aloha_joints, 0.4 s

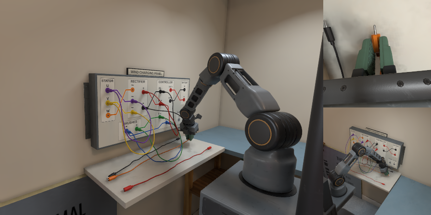R joints 23 41 97 -39 30 93, 533 -260 49, 14 -40 -91, -98 -15 -9, 12. Torso joints 503. Base. Camera -62 615 378, 69 -71 -15, -72 -70 3
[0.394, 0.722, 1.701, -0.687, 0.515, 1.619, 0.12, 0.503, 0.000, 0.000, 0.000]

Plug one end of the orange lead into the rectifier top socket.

[0.481, 0.495, 2.071, -0.728, 0.401, 1.494, 0.00, 0.503, 0.000, 0.000, 0.000]
